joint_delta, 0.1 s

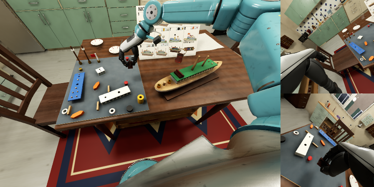R joints 121 44 -109 87 123 -51 -37, 599 -165 121, 0 0 -100, 35 94 0, 19, tips 15 30 125, 23 64 125, 7 64 126. L joints 141 73 -64 107 97 -113 36, 416 380 400, 0 0 -100, -100 0 0, 96, tips 15 12 123, 21 -106 124, 4 -106 125. Torso joints 158. Base. Head -26 54. Camera 202 -32 439, 53 -25 -81, -43 -90 0

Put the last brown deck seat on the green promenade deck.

R500501500501500501501485t502516495i500492498m499491497 L500500500500500499500500 B473444531 E501500
